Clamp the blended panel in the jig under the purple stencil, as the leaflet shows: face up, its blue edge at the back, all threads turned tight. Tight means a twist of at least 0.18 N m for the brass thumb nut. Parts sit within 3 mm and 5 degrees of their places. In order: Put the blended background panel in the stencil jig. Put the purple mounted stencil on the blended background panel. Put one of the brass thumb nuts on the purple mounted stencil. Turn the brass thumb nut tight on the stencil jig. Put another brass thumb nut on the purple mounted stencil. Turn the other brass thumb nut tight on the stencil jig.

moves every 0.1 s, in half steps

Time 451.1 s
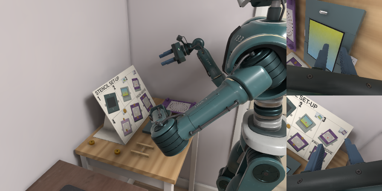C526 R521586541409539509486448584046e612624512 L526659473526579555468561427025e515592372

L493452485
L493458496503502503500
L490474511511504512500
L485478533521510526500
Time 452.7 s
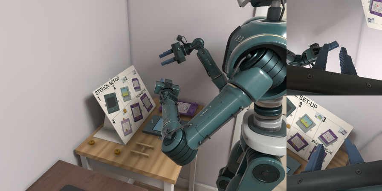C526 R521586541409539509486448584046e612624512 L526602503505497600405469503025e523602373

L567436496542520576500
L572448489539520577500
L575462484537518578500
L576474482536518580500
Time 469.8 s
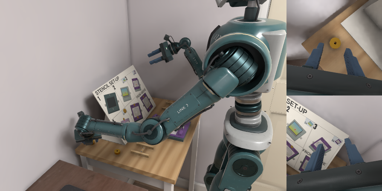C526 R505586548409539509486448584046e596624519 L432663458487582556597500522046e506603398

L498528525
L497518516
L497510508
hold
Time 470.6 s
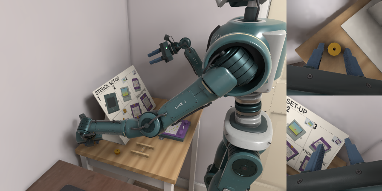C526 R505586548409539509486448584046e596624519 L432667462487582556597500522039e505601404

L500500500500500500460
L500500500500500500465
hold
hold
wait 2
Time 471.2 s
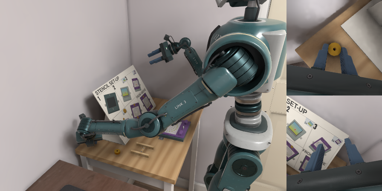C526 R505586548409539509486448584046e596624519 L432667462487582556597500522027e505601404

L501492492
L504482482
L517468470500502500500
L535456459500504500500
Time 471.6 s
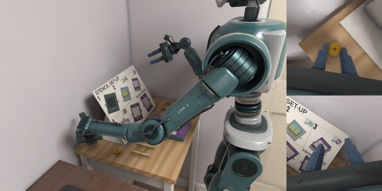C526 R505586548409539509486448584046e596624519 L434662457488582556598500522027e507604398

L560452455502506501500
L584452459502510501500
L603458470501514498500e556530418
L615462486501516498500e554522428
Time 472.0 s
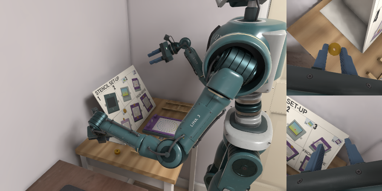C526 R505586548408539509486448584046e596624519 L453652449491582557599501514027e519612380

L620470507501518498500
L622474525501518498500
L619482543501520498500
L611488557500520500500
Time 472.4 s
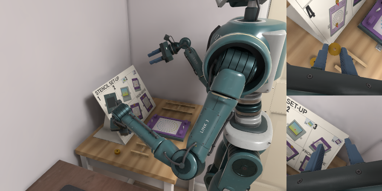C526 R505586548408539509486448584046e596624519 L476647454498582557600500502027e529616372

L604494574500520500500
L596500584501520498500
L582510594501522498500
L567516599500522500500
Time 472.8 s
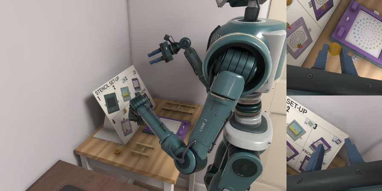C526 R505586548409539509486448584046e596624519 L496648472508582557599500487027e533621381

L549522597500522500500
L533526588500520500500e485498569
L518522565500516500500
L507514542502510501500
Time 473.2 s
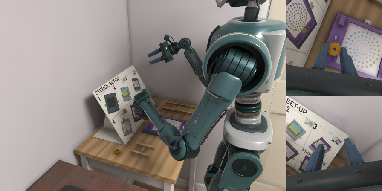C526 R505586548409539509486448584046e596624519 L505653491516582555596500471027e531621396

L502508520
L500502506
hold
hold
L505500510498500499500
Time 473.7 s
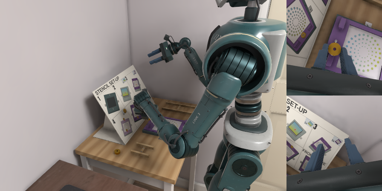C526 R505586548409539509486448584046e596624519 L505654493517582555596500471027e530621398

L511500523
L513500530
L512502525498500499500
L507510515
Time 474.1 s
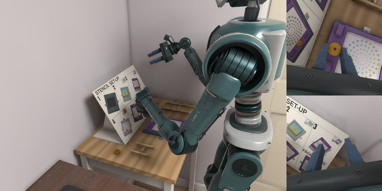C526 R505586548409539509486448584046e596624519 L507654498517582554596499471027e531620403

L502516505
L500512500
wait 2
L500500500
L502502501
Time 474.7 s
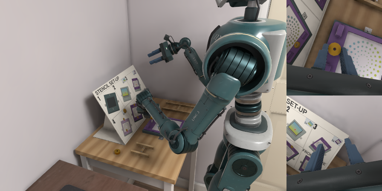C526 R505586548409539509486448584046e596624519 L507656499517583554596499471027e531620403

L502508501
L500512500
L500512500
L500512500
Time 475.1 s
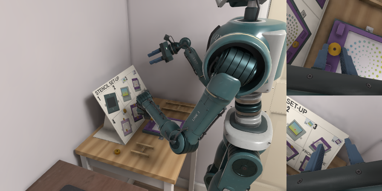C526 R505586548409539509486448584046e596624519 L508658499517583554596499471027e532621403

L500514500
L500514500
L500510500
hold
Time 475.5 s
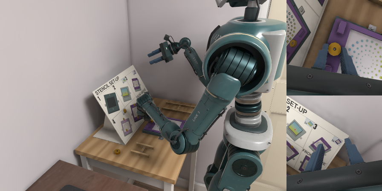C526 R505586548409539509486448584046e596624519 L507661499517582554596499471027e532621403

hold
L500500500500500500510
hold
L500500500
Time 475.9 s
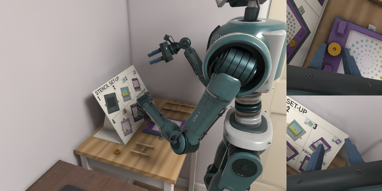C526 R505586548409539509486448584046e596624519 L508661499517582554596499471036e532621403

hold
L500500500493500502500
L499500502481500506500
L501502503470498509500
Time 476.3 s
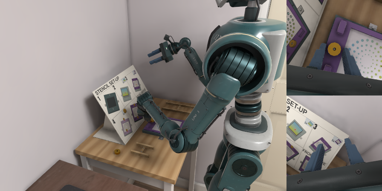C526 R505586548409539509486448584046e596624519 L508661499516586548596499471037e531620406

L502504501460496512500
L500504500453496514500
L500502500451498515500
L500502500453498514500e480462569
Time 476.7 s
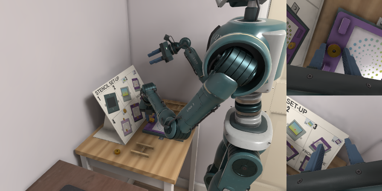C526 R505586548409539509486448584046e596624519 L508662499506598518596499473037e528615419

L500500500463498510500
L499500497477498507500
hold
hold
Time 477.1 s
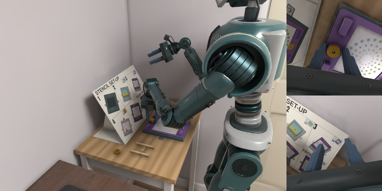C526 R505586548409539509486448584046e596624519 L507662499500600499597499474037e526610427

L498498499500500500463
L497498501500508500500
L499500502500550500500
L500502500500596500500
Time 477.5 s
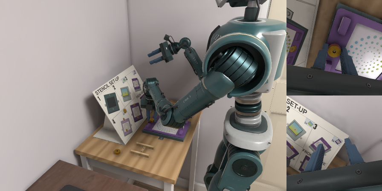C526 R505586548408539509486448584046e596624519 L507662499500600499591499460027e525609427

L500502500500616500500
L500502500500618500500e466478495
L500502500498620499500
L502502501500620500500
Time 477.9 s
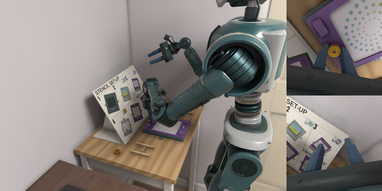C526 R505586548408539509486448584046e596624519 L507662499500600499538499407027e518605426

L502502501500620500500
L502502501498620499500
L502502501498620499500e474474502
L502502501500620500500
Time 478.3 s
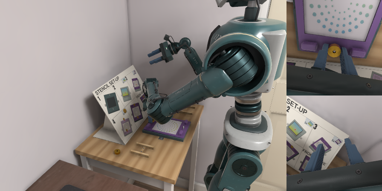C526 R505586548409539509486448584046e596624519 L507662499500600499441499419027e512600425

L502502501500620500500
L502502501498620499500
L504502501500618500500
L504502501500618500500e484476505
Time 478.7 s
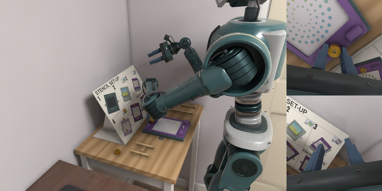C526 R505586548409539509486448584046e596624519 L507662499500600499400500495027e508595425

L504502501500620500500
L504502501500620500500
L504502501500620500500
L504502501500620500500
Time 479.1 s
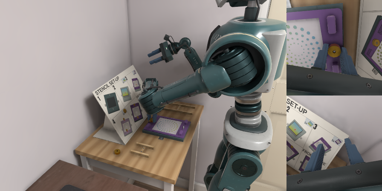C526 R505586548409539509486448584046e596624519 L507662499500600499434501575027e505591426

L504502501500620500500
L504502501500620500500e489478507
L504502501500620500500
L504500501498622499500
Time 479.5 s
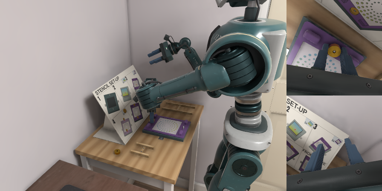C526 R505586548409539509486448584046e596624519 L507662499500600499506501600027e503586427

L504500501498622499500
L504500501500612500500
L504500501500570500500
hold
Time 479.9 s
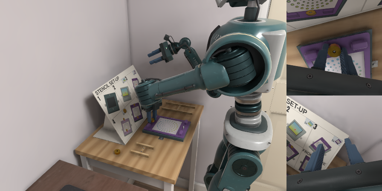C526 R505586548409539509486448584046e596624519 L507662499500600499580501560027e502584428

L504500501500504500500
hold
L504500501500500500510
L502500501
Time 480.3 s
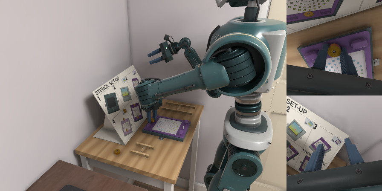C526 R505586548409539509486448584046e596624519 L507662499500600499581501558031e502584428

L498498499500490500500
L496498499500448500500e500500500
L498500499500406500500
L500500500500386500500
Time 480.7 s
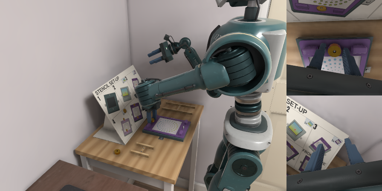C526 R505586548408539509486448584046e596624519 L507662499500600499555501584037e502584428

L498500499500380500500
L499500502500380500500
L500500500500380500500e507514498
L500500500500380500500
